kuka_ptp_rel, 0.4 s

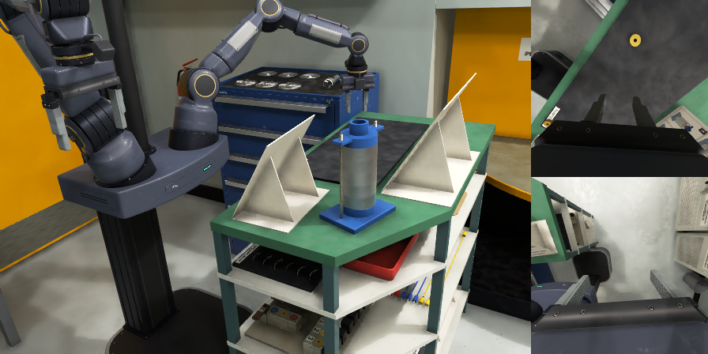R joints 11 -3 -5 90 -19 87 -16, 343 -400 1217, 0 0 -100, 0 -100 0, 110. L joints 59 39 29 66 -36 69 -81, 429 598 988, 0 0 -100, 80 60 0, 48. Torso joints 588. Base. Camera 1024 -864 1453, -52 75 -42, 84 54 -7

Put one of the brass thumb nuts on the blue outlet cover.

R: PTP_REL {A1 -0.02, A2 0.01, A3 0.03, A4 -0.14, A5 0.00, A6 0.14, A7 0.01}
L: PTP_REL {A1 5.82, A2 8.64, A3 1.05, A4 -12.78, A5 -1.49, A6 1.86, A7 -15.64}
